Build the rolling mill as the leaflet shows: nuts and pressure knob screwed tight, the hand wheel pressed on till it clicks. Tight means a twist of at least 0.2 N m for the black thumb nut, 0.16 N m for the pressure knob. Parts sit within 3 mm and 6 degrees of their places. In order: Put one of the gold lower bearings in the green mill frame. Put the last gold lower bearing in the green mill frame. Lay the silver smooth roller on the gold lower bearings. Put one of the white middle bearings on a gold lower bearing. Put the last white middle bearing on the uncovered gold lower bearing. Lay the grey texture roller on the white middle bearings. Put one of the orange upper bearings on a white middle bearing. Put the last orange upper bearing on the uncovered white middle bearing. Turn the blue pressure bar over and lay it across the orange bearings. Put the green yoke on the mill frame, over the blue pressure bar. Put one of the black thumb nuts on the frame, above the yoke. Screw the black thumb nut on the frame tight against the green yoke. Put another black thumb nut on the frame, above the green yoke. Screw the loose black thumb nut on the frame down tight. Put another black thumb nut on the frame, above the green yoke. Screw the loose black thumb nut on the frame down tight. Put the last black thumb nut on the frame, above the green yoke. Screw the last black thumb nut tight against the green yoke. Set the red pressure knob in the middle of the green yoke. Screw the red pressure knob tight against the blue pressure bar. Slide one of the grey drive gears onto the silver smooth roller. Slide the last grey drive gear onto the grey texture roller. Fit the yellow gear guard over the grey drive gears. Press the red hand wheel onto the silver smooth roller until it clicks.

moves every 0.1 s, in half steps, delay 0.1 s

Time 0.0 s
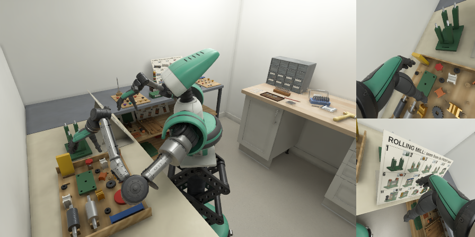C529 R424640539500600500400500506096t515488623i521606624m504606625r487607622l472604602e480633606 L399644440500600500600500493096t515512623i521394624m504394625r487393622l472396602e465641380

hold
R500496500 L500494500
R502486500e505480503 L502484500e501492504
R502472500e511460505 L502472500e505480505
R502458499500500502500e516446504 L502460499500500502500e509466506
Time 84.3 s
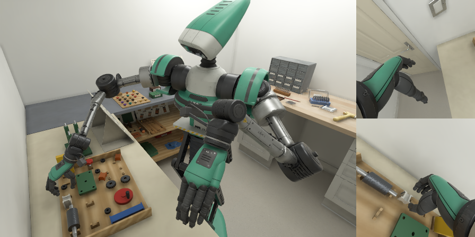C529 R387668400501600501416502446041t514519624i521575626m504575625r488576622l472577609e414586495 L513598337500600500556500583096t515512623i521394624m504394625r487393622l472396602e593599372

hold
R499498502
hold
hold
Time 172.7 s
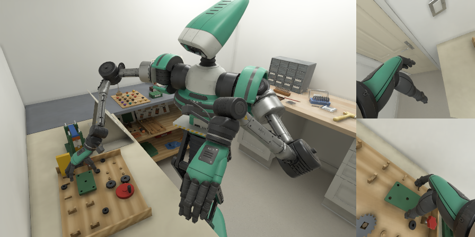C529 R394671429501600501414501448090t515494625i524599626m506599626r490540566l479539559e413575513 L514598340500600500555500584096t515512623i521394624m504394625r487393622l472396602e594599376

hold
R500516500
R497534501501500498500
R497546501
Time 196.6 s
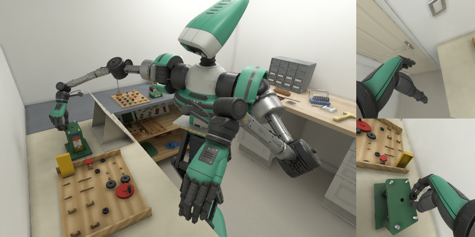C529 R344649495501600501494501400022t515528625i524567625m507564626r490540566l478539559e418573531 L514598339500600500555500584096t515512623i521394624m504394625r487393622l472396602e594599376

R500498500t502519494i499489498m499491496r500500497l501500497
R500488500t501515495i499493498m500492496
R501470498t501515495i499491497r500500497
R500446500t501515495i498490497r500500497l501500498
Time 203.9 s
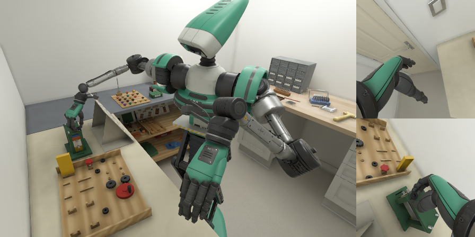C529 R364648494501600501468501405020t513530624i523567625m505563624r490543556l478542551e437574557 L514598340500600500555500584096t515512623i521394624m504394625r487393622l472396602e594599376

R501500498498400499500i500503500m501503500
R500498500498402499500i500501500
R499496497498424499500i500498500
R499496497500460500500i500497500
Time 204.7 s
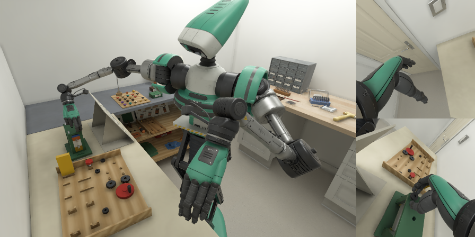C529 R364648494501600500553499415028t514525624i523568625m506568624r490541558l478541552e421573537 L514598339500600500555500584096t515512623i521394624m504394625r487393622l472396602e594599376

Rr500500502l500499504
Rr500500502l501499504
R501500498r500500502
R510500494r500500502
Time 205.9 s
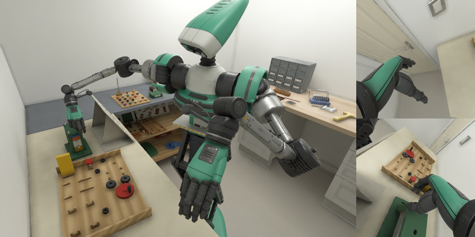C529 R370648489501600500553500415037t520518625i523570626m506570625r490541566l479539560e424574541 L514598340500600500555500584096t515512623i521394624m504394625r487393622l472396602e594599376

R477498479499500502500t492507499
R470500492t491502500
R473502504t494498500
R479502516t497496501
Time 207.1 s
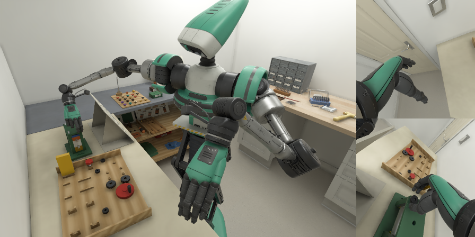C529 R366648492500600500553500415036t514519625i523570626m506570625r490541566l479539560e423573540 L514598340500600500555500584096t515512623i521394624m504394625r487393622l472396602e594599376

R516498477t502505500
R508500470
R497500470t498506499
R486500475t495507499
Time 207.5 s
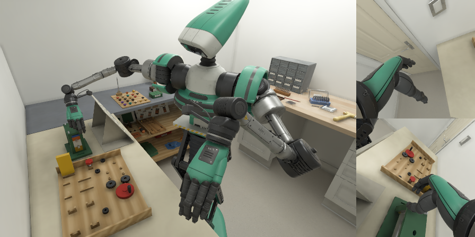C529 R370648488500600500553500415035t521520625i523570626m506570625r490541566l479539560e424574542 L514598340500600500555500584096t515512623i521394624m504394625r487393622l472396602e594599376

R478500482t492506499
R472500493t490501500
R469502504t489497500
R473504518t491494501
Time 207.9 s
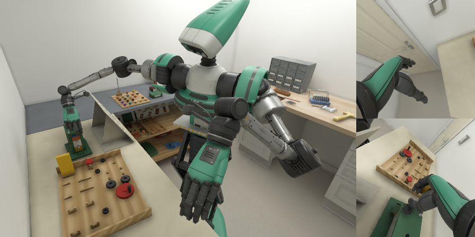C529 R368648484501600500553500415024t519531623i523570626m506570625r490541566l479539560e421573537 L515598339500600500555500584096t515512623i521394624m504394625r487393622l472396602e595599376

R480502526t494491501
R492500529t499492501
R504498527t501494501
R514498521t503496501
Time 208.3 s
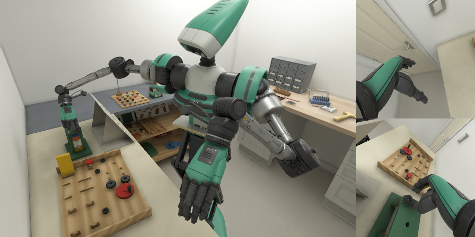C529 R363648489501600500553500415031t509524624i523570626m506570625r490541566l479539560e420573534 L514598339500600500555500584096t515512623i521394624m504394625r487393622l472396602e594599376

R520498514t504499500
R522500505t505501500
R525500495t505503500
R523498485t504505500
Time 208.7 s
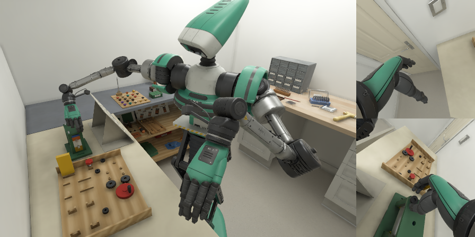C529 R367648492500600500553500415037t512518625i523570626m506570625r490541566l479539560e423573540 L514598339500600500555500584096t515512623i521394624m504394625r487393622l472396602e594599376

R519498476t503507499
R508498470t501510499
R498498468t499511499
R488498471t495511499
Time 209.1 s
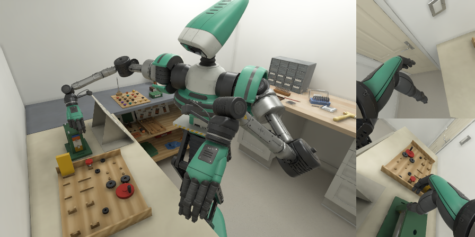C529 R370648489500600500553500415037t520518625i523570626m506570625r490541566l479539560e424573542 L514598340500600500555500584096t515512623i521394624m504394625r487393622l472396602e594599376

R478500478t492507499
R471500490t490503499
R470502505t493499500
R476502517t496496500
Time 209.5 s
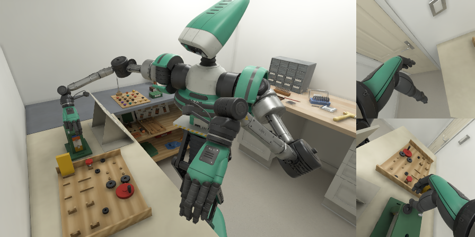C529 R367648484501600500553500415024t515531623i523570626m506570625r490541566l479539560e421573537 L514598339500600500555500584096t515512623i521394624m504394625r487393622l472396602e595599376

R484500523t499494501
R495500527t501493501
R504500527t503494501
R512500524t505494501
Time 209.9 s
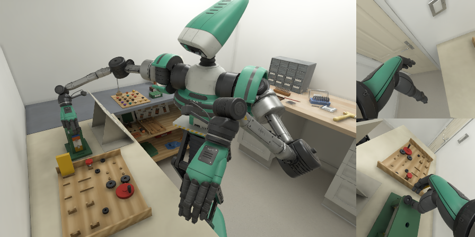C529 R363648488500600500553500415027t510527623i523570626m506570625r490541566l479539560e420573534 L514598339500600500555500584096t515512623i521394624m504394625r487393622l472396602e594599376

R521498517t507496501
R527498509t508499501
R529498496t506502500
R524498483t504504500
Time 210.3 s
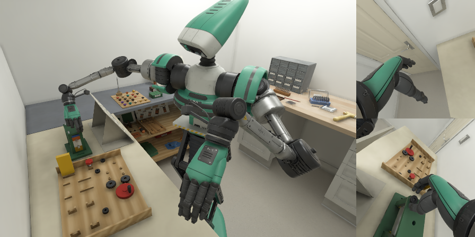C529 R366648492500600500553500415036t514519625i523570626m506570625r490541566l479539560e423573540 L514598340500600500555500584096t515512623i521394624m504394625r487393622l472396602e594599376

R517498475t501504499
R507500472t499506499
R496500471t497506499
R486498475t495506499
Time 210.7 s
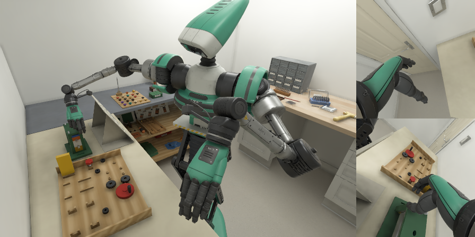C529 R371648488500600500553500415035t521520625i523570626m506570625r490541566l479539560e424573542 L514598340500600500555500584096t515512623i521394624m504394625r487393622l472396602e594599376

R479498480t492505499
R471500490t490501500
R469502504t490497501
R473504518t493495501
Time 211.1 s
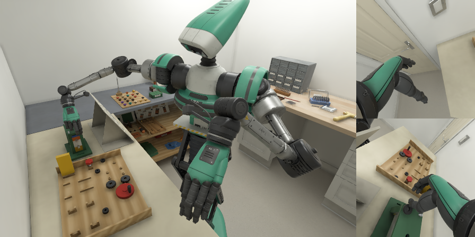C529 R367648484501600500553500415025t518530623i523570626m506570625r490541566l479539560e421573537 L515598339500600500555500584096t515512623i521394624m504394625r487393622l472396602e595599376

R483502525t496493501
R495500529t499494501
R502498528t501495501
R504498529t503496501
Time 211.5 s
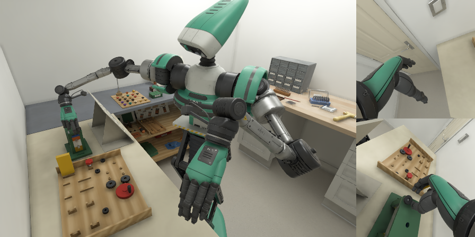C529 R363648488501600500553500415030t509525624i523570626m506570625r490541566l479539560e420573535 L514598339500600500555500584096t515512623i521394624m504394625r487393622l472396602e594599376

R502500523t505498501
R501500516t504500500
Rt503502500
R499500502
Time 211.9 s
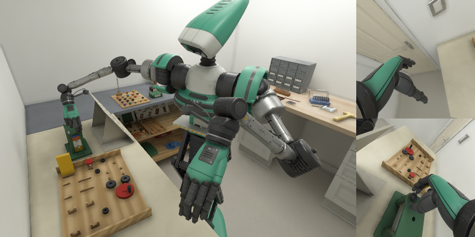C529 R364648493500600500553500415033t514521625i523570626m506570625r490541566l479539560e421573537 L514598339500600500555500584096t515512623i521394624m504394625r487393622l472396602e594599376

hold
hold
hold
R510500494
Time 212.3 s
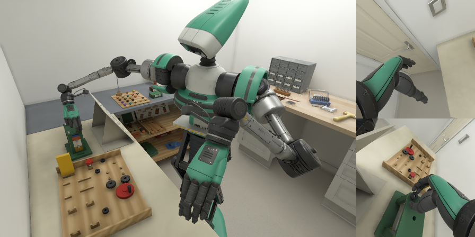C529 R364648494500600500553500415031t515523625i523570626m506570625r490541566l479539560e421573537 L514598339500600500555500584096t515512623i521394624m504394625r487393622l472396602e594599376

R518498487
R524498488
R526498488
R521498484t501505499
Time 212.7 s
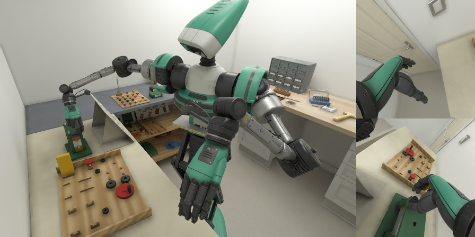C529 R367649492500600500553500415036t514519625i523570626m506570625r490541566l479539560e423573539 L514598340500600500555500584096t515512623i521394624m504394625r487393622l472396602e594599376

R517498475t501507499
R511498470t500510498
R500498469t497512498
R486498470t494511498
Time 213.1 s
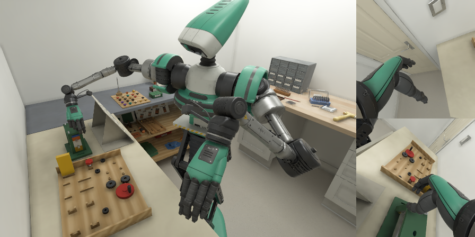C529 R371648488501600500552500415034t521521625i523570626m506570625r490541566l479539560e424573541 L514598340500600500555500584096t515512623i521394624m504394625r487393622l472396602e594599376

R475498479t492507498
R470500492t491502499
R473502504t495498500
R479502516t500495501
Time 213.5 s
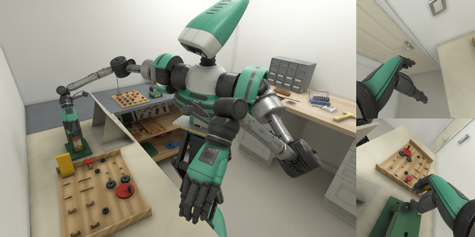C529 R366648484501600500553500415024t513531622i523570626m506570625r490541566l479539560e421573536 L514598339500600500555500584096t515512623i521394624m504394625r487393622l472396602e595599376

R486500524t502494502
R495498527t503494502
R504500529t504493502
R513500527
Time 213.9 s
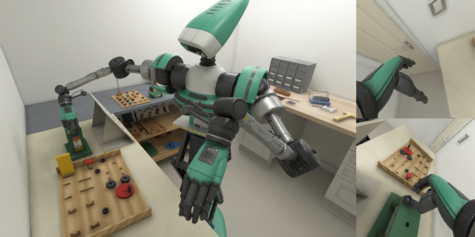C529 R363648488500600500553500415029t510526624i523570626m506570625r490541566l479539560e420573534 L514598339500600500555500584096t515512623i521394624m504394625r487393622l472396602e595599376

R521500520t507497501
R527498509t508500500
R529498496t506502500
R524498483t503503500
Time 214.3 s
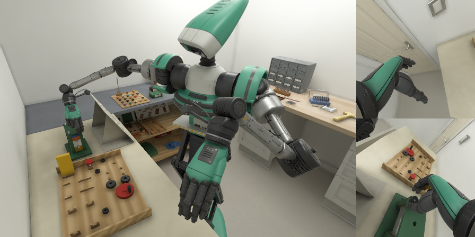C529 R367648492500600500553500415035t517520625i523570626m506570625r490541566l479539560e423573539 L514598340500600500555500584096t515512623i521394624m504394625r487393622l472396602e594599376

R517498475t500503500
R507500472t498504499
R496500473t496505499
R486500475t494505499
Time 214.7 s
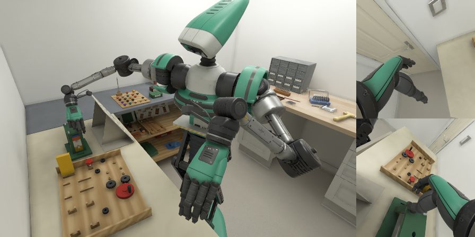C529 R371648488501600500553500415034t522521625i523570626m506570625r490541566l479539560e424573541 L514598340500600500555500584096t515512623i521394624m504394625r487393622l472396602e594599376

R479498480t492504499
R470500492t489500500
R469504504t490497500
R476504517t493495501
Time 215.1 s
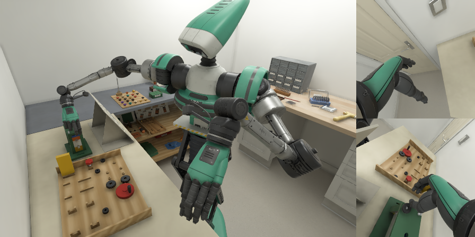C529 R366648484500600500553500415025t515530623i523570626m506570625r490541566l479539560e421573537 L514598339500600500555500584096t515512623i521394624m504394625r487393622l472396602e595599376

R485502526t497494501
R495498529t500495501
R502498528t502496501
R504500527t504497501
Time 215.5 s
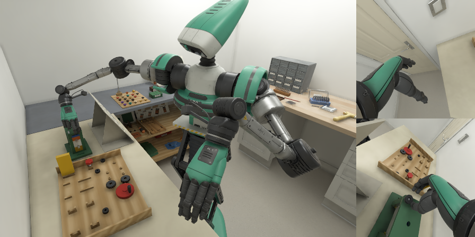C529 R363648489501600500553500415031t509524624i523570626m506570625r490541566l479539560e420573534 L514598339500600500555500584096t515512623i521394624m504394625r487393622l472396602e594599376

R502500523t504499500
R501500516t504501500
Rt502502500
R499500502
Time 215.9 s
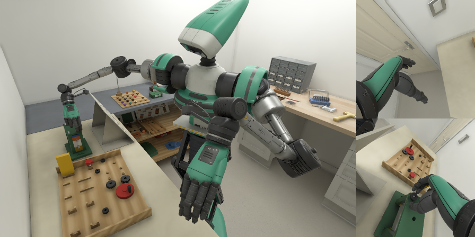C529 R364649493500600500553500415033t514522625i523570626m506570625r490541566l479539560e421573537 L514598339500600500555500584096t515512623i521394624m504394625r487393622l472396602e594599376

hold
hold
hold
R500500500500462500500
R500502500500422500500
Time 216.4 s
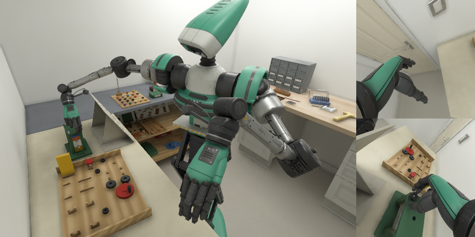C529 R364649494500600500553500415031t515524625i523570626m506570625r490541566l479539560e421573537 L514598339500600500555500584096t515512623i521394624m504394625r487393622l472396602e594599376

R497502496500404500500
R497500496501404498500e468510394
R499500497501402498500
R499500497500408500500
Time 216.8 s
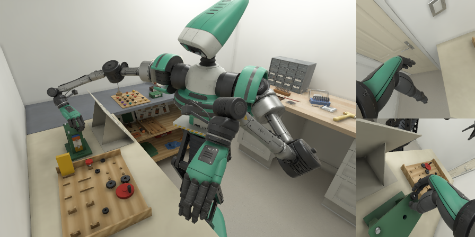C529 R363649494501600500592499460031t516524625i523570626m506570625r490541566l479539560e414575519 L514598339500600500555500584096t515512623i521394624m504394625r487393622l472396602e594599376

R500500500503442499500
hold
R501500503500496500500
R501500503500498500500
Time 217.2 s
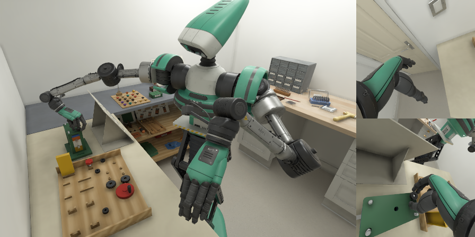C529 R363649493501600500600499502031t515524625i523570626m506570625r490541566l479539560e413576510 L514598339500600500555500584096t515512623i521394624m504394625r487393622l472396602e594599376

hold
hold
Rt500504500i500496500m500497500
Rt500506500i500493500m500495500
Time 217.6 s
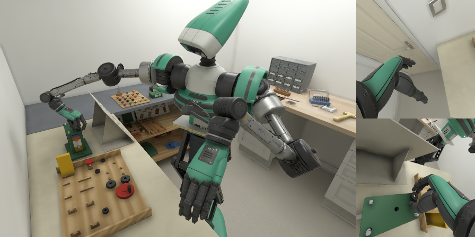C529 R363649494501600500600499503031t515524625i523570626m506570625r490541566l479539560e413576510 L514598339500600500555500584096t515512623i521394624m504394625r487393622l472396602e594599376

Rt500506500
Rt500506500i500493500m500495500
Rt500505500i500499499m501500500
Rt501509497i500494498m500496498l500500499
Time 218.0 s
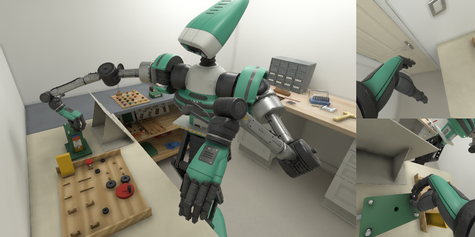C529 R363649494501600500600499503021t515529625i524564626m506565626r490541566l479539560e413576510 L514598339500600500555500584096t515512623i521394624m504394625r487393622l472396602e594599376

Rt503525491i498486495m499489495r500500498l500501498
Rt505537482i497478492m499481491r500500497l501500497
Rt505540479i496477490m499480490l501501497
Ri496476490m499480490r500500497
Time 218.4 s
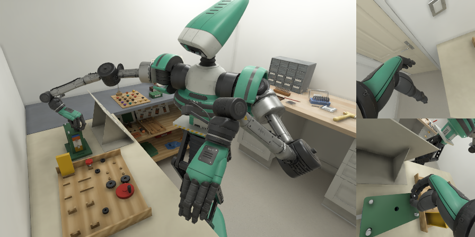C529 R363649494501600500600499503016t515532624i524563626m506564625r490541564l479539558e413576510 L514598339500600500555500584096t515512623i521394624m504394625r487393622l472396602e594599376

R500498500500506500500r500500497l501500498
R503498499500538500500m501482491l500500498
R504498502500574500500i491479491m503483492r500500497l500500498
R504498504500592500500
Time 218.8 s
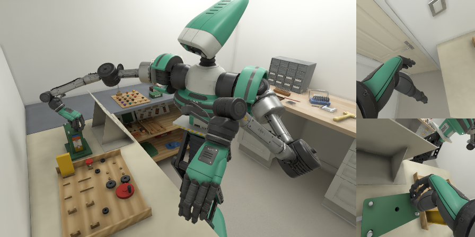C529 R363649493501600500600499492011t513534623i530559625m503560623r490540561l479540555e413576511 L514598339500600500555500584096t515512623i521394624m504394625r487393622l472396602e594599376

R505498503500596500500t511538479i491479490r500501497l500501498
R504498502500598500500
R503498504500592500500t514538479i493476489m498483492l500501498
R504496504497560501500t517537480r499501499
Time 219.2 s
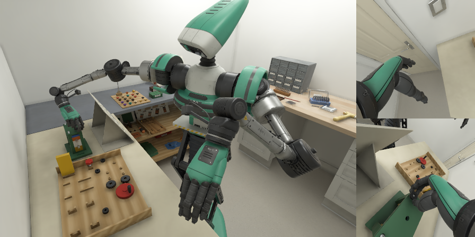C529 R363649493501600501573500432010t507535623i531558624m508562624r491541558l479541553e417574527 L514598339500600500555500584096t515512623i521394624m504394625r487393622l472396602e594599376

Rt520536480i490478489m498482491r499501499l500501499
R498496495t525535481m500478490
Rt527536480r500501499
Rt517528488i490483492m497485493
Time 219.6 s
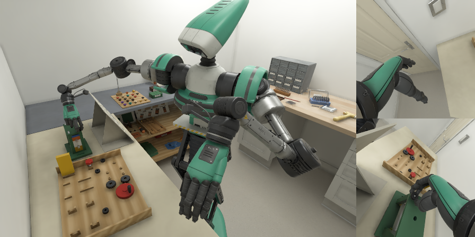C529 R363649493501600500553499415009t504537622i530557624m509563624r490542556l478542551e421573535 L514598340500600500555500584096t515512623i521394624m504394625r487393622l472396602e595599376

R505496503501502503500t505511497i494493497m497494498
R504496502499504502500t497500499i499501500m498501500r500499500
R500496500500502500500t500499500i500501500m500501500
Rt500499499i500502500m500502500
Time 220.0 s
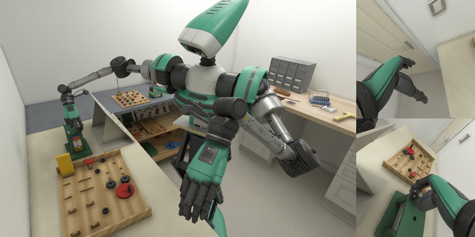C529 R364649493501600500552500415011t503535622i529558624m508564624r490542556l478542551e421573536 L514598340500600500555500584096t515512623i521394624m504394625r487393622l472396602e594599376

Rt501499500i500502500m500502500
Rt503493501i500507500m500506500r500500502l500499501
Rt508489502i497511500m499509500r500499504l500500503
Rt510490502i497508500m499506500r500499503l500499504
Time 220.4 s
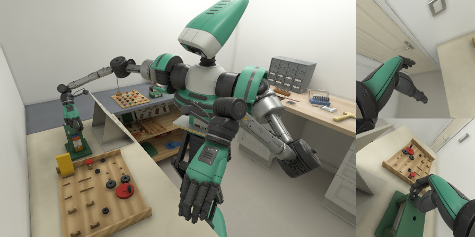C529 R364649494501600500552500415018t503532622i530562625m508568625r490542557l478541551e421573536 L514598339500600500555500584096t515512623i521394624m504394625r487393622l472396602e594599376

Rt508495502i496503501m499501501r500499506
Rt506504501i496497501r500499507l501498506
Ri497496500m500496500
Rt501506500i499494500m500495500
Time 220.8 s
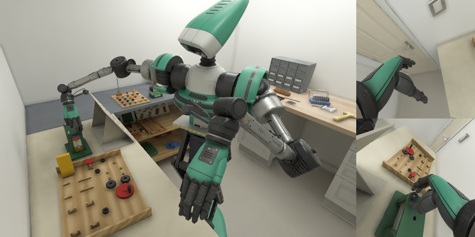C529 R364649494501600500552500415032t514524624i525569626m506573625r490540564l478540556e421573536 L514598339500600500555500584096t515512623i521394624m504394625r487393622l472396602e594599376

Rt500505500i500494500m500495500
Rt500504500i500495500m500495500
Rt500499500i500500499m500495500
Rm500495500
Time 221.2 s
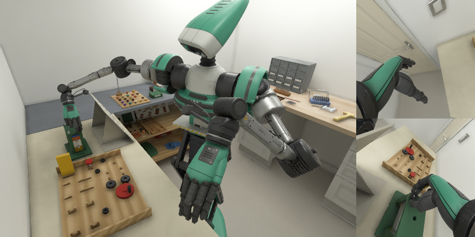C529 R364649494501600500552500415022t515529625i524564626m506567625r490540566l479539560e421573536 L514598339500600500555500584096t515512623i521394624m504394625r487393622l472396602e594599376

Rm500498500
R500500500500502500500t502517495i498490498m499493497r500501498l500500499
R500500500500514500500t503530489i498484496m499488494r500500497l500500497
R500500500500528500500t503527490i498486496r500500497l501500497
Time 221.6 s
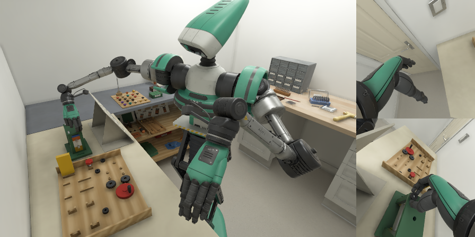C529 R364649493501600500552500415020t515529624i524564625m506564625r490540566l479539560e421573536 L514598339500600500555500584096t515512623i521394624m504394625r487393622l472396602e594599376

R502498501500534500500t504530488i497485495m500487494r500500497
R502498501499536502500i497485494r500500497l501501497e527502536
R500500500499536502500t504531487i497484494r500500497
R500500500500536500500t505534484i497482493m499485493r500500497l500500498
